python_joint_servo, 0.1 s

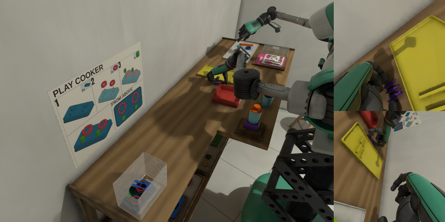R joints 103 79 -86 65 138 -67 -110, 591 -501 146, 57 0 -82, 20 97 13, 40, tips 15 9 115, 15 84 116, 7 44 74, -10 41 66, -22 39 60. L joints 91 -9 -89 64 41 -84 86, 579 -156 5, -1 0 -100, -98 -17 1, 30, tips 16 -16 107, 16 -79 108, 6 -43 74, -10 -40 66, -22 -39 60. Torso joints 168. Base. Camera 171 929 650, 46 -66 -60, -82 -57 0
right.servo_j([1.802, 1.372, -1.507, 1.141, 2.401, -1.177, -1.923])
right.gripper.move(0.040)
right.move_thumb(0.015, 0.009, 0.115)
right.move_index(0.015, 0.084, 0.116)
right.move_middle(0.007, 0.044, 0.074)
right.move_ring(-0.010, 0.041, 0.066)
right.move_little(-0.022, 0.039, 0.060)
left.servo_j([1.586, -0.160, -1.546, 1.111, 0.723, -1.466, 1.495])
left.gripper.move(0.030)
left.move_thumb(0.016, -0.016, 0.107)
left.move_index(0.016, -0.079, 0.108)
left.move_middle(0.006, -0.043, 0.074)
left.move_ring(-0.010, -0.040, 0.066)
left.move_little(-0.022, -0.039, 0.060)
torso.move(0.168)
base.move(0.000, 0.000, 0.000)

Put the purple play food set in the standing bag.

right.move_little(-0.021, 0.039, 0.060)
left.servo_j([1.577, -0.158, -1.550, 1.110, 0.719, -1.457, 1.496])
left.move_thumb(0.016, -0.015, 0.108)
left.move_index(0.015, -0.079, 0.108)
left.move_little(-0.021, -0.039, 0.060)
